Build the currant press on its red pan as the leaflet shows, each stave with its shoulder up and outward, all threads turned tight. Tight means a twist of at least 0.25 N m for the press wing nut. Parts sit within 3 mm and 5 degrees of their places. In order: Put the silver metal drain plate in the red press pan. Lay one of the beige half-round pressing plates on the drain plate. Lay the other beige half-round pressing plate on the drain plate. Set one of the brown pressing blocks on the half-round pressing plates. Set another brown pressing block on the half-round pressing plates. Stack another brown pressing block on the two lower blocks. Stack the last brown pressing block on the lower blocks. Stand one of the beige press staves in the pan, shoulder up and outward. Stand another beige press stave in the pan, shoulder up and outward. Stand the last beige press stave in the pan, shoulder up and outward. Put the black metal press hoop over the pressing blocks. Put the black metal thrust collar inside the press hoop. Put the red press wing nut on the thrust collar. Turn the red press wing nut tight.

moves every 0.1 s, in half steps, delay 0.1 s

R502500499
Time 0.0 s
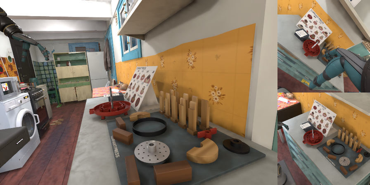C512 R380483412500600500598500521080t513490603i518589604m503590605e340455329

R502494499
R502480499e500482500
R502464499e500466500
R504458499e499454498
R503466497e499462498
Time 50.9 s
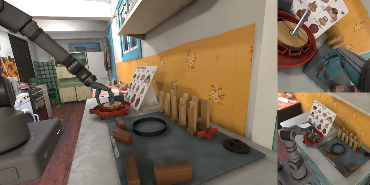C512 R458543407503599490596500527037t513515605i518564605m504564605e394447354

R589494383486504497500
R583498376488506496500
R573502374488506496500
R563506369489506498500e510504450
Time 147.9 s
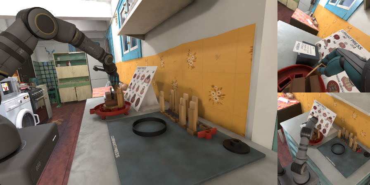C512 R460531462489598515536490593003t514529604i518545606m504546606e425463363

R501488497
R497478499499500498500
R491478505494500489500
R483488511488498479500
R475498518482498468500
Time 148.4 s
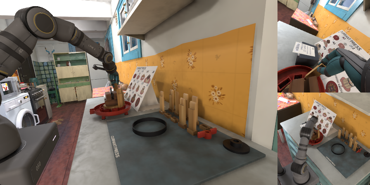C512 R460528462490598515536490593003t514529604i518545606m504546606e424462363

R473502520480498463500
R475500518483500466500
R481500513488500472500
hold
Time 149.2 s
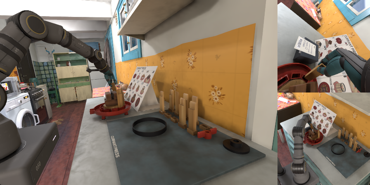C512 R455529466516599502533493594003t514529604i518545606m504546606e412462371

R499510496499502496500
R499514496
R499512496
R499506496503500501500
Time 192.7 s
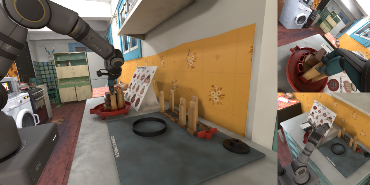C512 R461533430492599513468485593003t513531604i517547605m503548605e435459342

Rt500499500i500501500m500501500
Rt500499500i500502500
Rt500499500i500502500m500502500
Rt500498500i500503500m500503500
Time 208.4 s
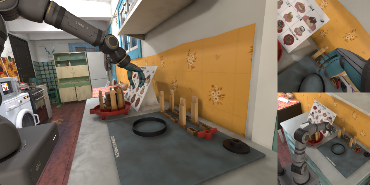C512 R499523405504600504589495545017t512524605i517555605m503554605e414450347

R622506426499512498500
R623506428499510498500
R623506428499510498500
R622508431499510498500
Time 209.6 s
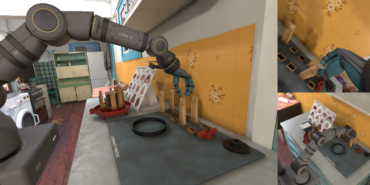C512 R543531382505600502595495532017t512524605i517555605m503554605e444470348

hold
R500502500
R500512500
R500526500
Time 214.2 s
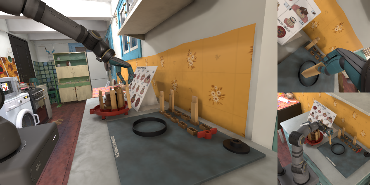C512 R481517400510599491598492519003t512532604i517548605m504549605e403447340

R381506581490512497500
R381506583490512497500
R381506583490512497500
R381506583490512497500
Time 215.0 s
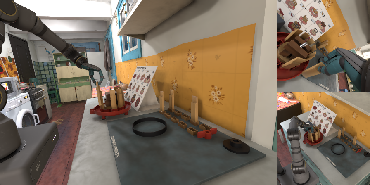C512 R442519427512597479599489507003t512532604i517548605m504549605e401451355

R426518607493508498500
R476524611496506499500
R518530604
R543532578500502500500
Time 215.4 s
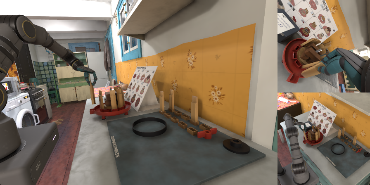C512 R431522444512596474599489503003t512532604i517548605m504549605e399462373

R544530550
R530520523
Rt502510496i500494498
hold
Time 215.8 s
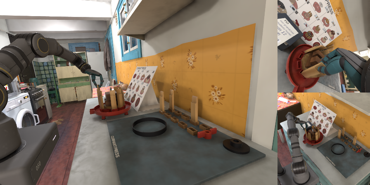C512 R437527453511596474599489502003t512532604i517548605m504549605e402474384

hold
hold
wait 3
R504498499
hold
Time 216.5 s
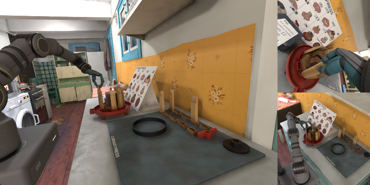C512 R437527453512596474599488502003t513532604i518548605m504549605e402474384

hold
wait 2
R503500497498498501500
R506502498494498500500
R508506497
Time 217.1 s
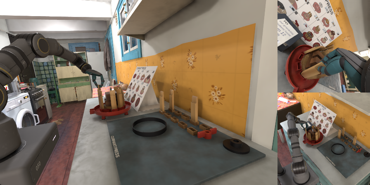C512 R438527453512596474599489503003t513532604i518548605m504549605e402474384

R506512498
R504512499
R502512499
R503506501503500503500
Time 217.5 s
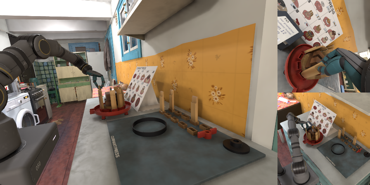C512 R438529453512595472599489504003t513532604i518548605m504549605e402475385

R505502502506500504500
R507496495515498505500
R506494487521498505500
R504492477527498503500
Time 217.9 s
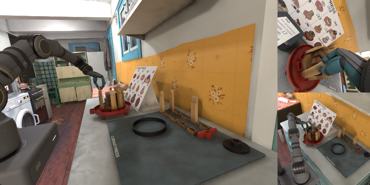C512 R439530454510596475599490503003t513532604i518548605m504549605e403474384

R504494471529500504500
R504496469531500504500
R506498468529500504500
R505500473525500504500
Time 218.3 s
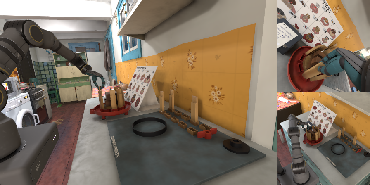C512 R439529450508599491600492503003t513532604i518548605m504549605e403464375

R505502479517500505500
R503502486510500503500
R504502492
hold
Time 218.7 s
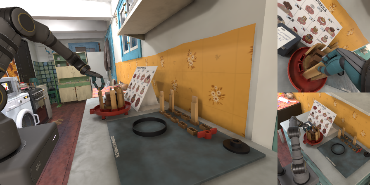C512 R440529447506600503600494502003t513532604i518548605m504549605e403458368

hold
hold
R501506497
R501514497
R501520497
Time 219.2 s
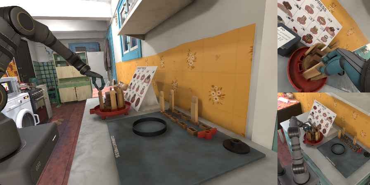C512 R440530447506600503600494502003t513532604i518548605m504549605e403458368

R501520497
hold
hold
hold
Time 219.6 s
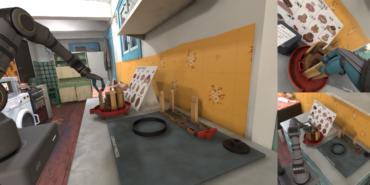C512 R440533446506600503600494502003t513532604i518548605m504549605e403459369

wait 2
Rt500505499i500497499m500498499
Rt500499500i500499500m500499500
Ri500501500m500501500
Rt500499500i500502500m500502500
Rt500499500i500503500m500503500
Rt500497500i500503500m500503500
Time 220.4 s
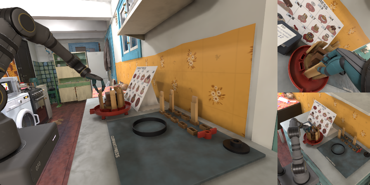C512 R440533446506600503600494502006t513530604i518550605m504550605e403459369

Rt500495500i500504500m500504500
Rt500495500
hold
Rt500498500
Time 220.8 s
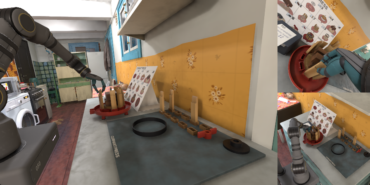C512 R440533446506600503600494502014t513526604i518554605m504554605e403459369

R502490499
R502472499
R518450491
R547436477499496498500
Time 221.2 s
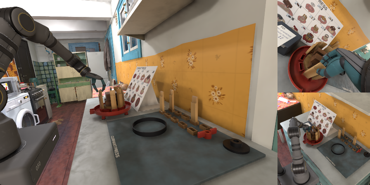C512 R440530446506600503600494502017t513525604i518554605m504554605e403458368

R581440458501494496500
R607460444500492494500
R621482435500492494500
R630496430498490494500
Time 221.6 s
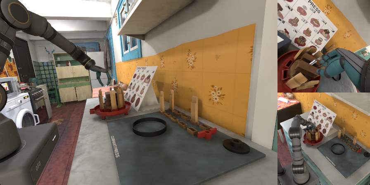C512 R453522440508600503599491505017t513525604i518554605m504554605e405455362

R631502427499490496500
R631504427499490496500
R629504428501492496500
R629504428500492494500
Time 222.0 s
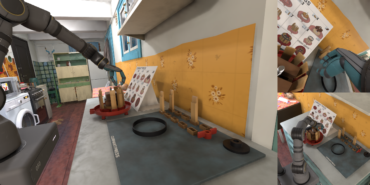C512 R475522428511599503599489511017t513525604i518554605m504554605e409452356

R629504428500492494500
R629504428500490494500
R630504430502490495500
R629504428502490495500
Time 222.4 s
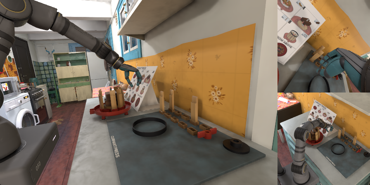C512 R496523417514599503598486516017t513524604i518554605m504554605e414453354

R631504427502492495500
R629504428500492494500
R629504428500492494500
R630504430500490494500
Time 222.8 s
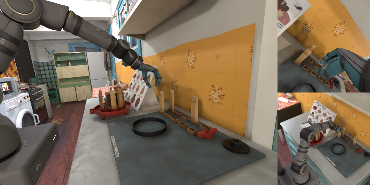C512 R518524405516599504596483521017t513524604i518554605m504554605e424456352

R629504428502490493500
R630506430502490493500
R627510435502490493500
R622516443502490495500
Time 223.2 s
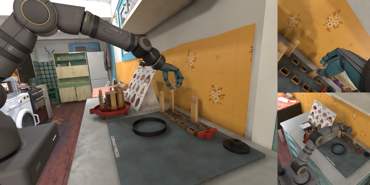C512 R540525393519598505594480527017t513524604i518554605m504554605e438463347

R601526457502492495500
R567536478
R534536494
hold
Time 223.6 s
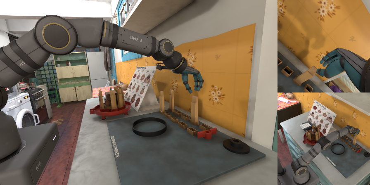C512 R556530387521598507593478530017t513524604i518554605m504554605e451477342

hold
R501500502
hold
hold
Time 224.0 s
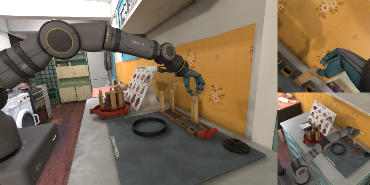C512 R557532387521597507593477530017t513524604i518554605m504554605e452480343

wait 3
R497500499
hold
hold
R500498500
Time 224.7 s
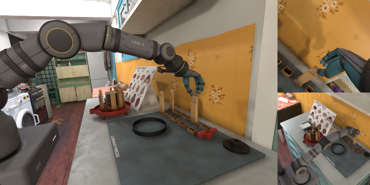C512 R557532387521597507593477530017t513524604i518554605m504554605e452479343

hold
hold
R500512500
R500524500
R499536498
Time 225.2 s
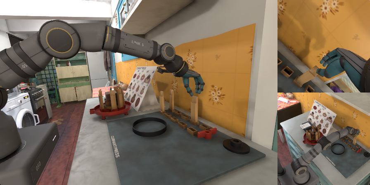C512 R557533387521597507593477530017t513524604i518554605m504554605e452479343

R499534498
R499524498
hold
hold
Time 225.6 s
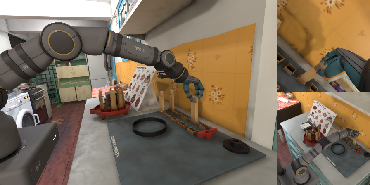C512 R557538387521597507593477530017t513524604i518554605m504554605e453481343

R500500500
hold
Rt500503500i500497500m500498500
Rt500505500i500495500m500496500
hold
Rt500504500i500495500m500496500
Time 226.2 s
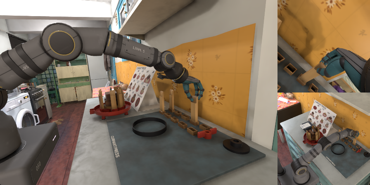C512 R557538387521597507593477530011t513527604i518551605m504552605e453481343

Rt500504500i500495500m500496500
Rt500504500i500495500m500496500
Rt500499500i500499500m500496500
Rt500506498i499495498m500499499
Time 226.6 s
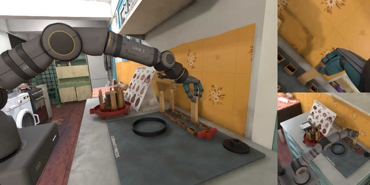C512 R557538387521597507593477530005t513530605i518548606m504548605e453481343

Rt502517493i499489495m500496498
Rt503527487i499483492m500494496
R499498498t504529486i499482491m500492496
R490498495i500481491
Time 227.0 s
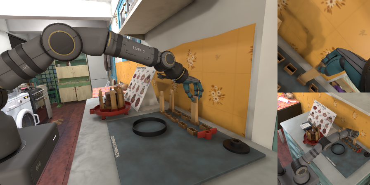C512 R557538387521597507593478530002t512532604i515546605m503547605e453481343

R480496490m501492496
R468494488
R466488489t504526487
R471480489
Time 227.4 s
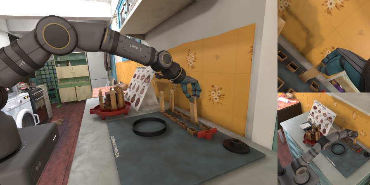C512 R553538386522597507592477530002t512532604i516546605m504547604e451477343

R480472492
R487462494
R492460496
R495468498
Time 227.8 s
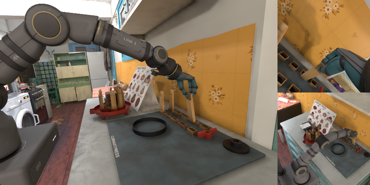C512 R550533385522597507592477530002t512532604i516546605m504547604e447472341

hold
hold
hold
R485498493500494500500t503525488i500483492m500494497
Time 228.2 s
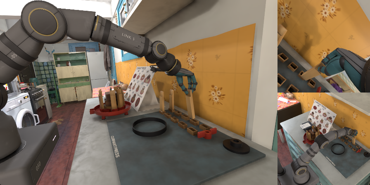C512 R550530385521597507593477530002t512532604i516546605m504547604e446470341

R464498488503486501500t503521491i501486494m500495498
R430494476508474504500t502518493i500488495m500496499
R404492469510464505500t502516494i498491496
R383490464511454507500t502514495i497492497
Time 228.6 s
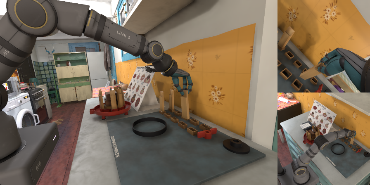C512 R543530383520597511590478538003t512531604i519545605m504549605e444467336

R371488461511450507500t503513495i498493497m500495498
R369486460512446509500m500496498
R367482461512446509500t503512496
R369482460512446510500e448540357
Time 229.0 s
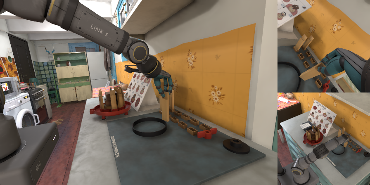C512 R521529377512597521577478560003t512531604i518547605m504548605e436462313

R367482461512446510500t502511496
R369484460510446511500i500493497
R369484460510446511500
R374486463509448514500m500497499
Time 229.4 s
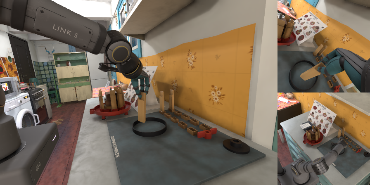C512 R498526371499596528556477579003t513531604i518546605m504548605e427468291

R383488466507452514500
R408490474504462511500i499494498
R434494481503472509500
R462496490
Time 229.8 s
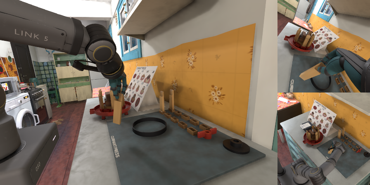C512 R479524365486594530536477590003t513531604i519547605m504548605e418475280

R483498495501492504500
hold
R500500500501498502500
hold
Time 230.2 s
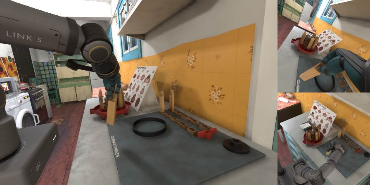C512 R476524364483594530532477592003t513531604i518547605m504548605e417477278

hold
B500501500
B500507500
B500520500
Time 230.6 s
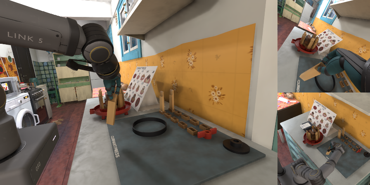C512 R476524364482594530532476592003t513531604i518547605m504548605e417477278

B500535500
B500549499
B500559499
Rt502510497m500497498 B501565499
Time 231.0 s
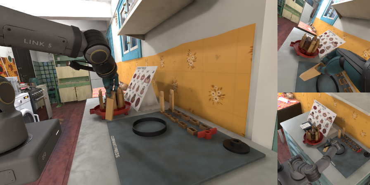C512 R471524378482594530532476592003t513531604i518547605m504548605e413477290

B501566500
B501563500
B500557499
B500547499
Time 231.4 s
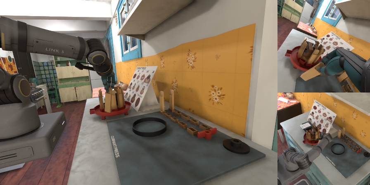C512 R463524403482594530532477592003t513531604i518547605m504548605e405477314

B500534499
B500519500
hold
hold
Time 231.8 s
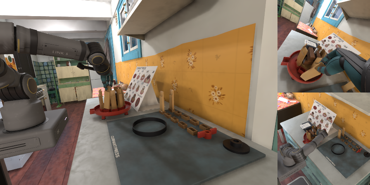C512 R460524414482594530532477592003t513531604i518547605m504548605e401477328

hold
hold
R499500504
R496500512
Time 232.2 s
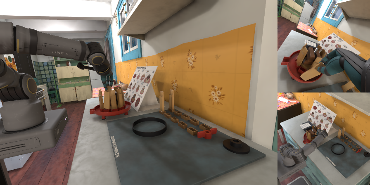C512 R460524414482594530532477592003t513531604i518547605m504548605e401477328

R492502524
R485504541
R480508552
R483512548
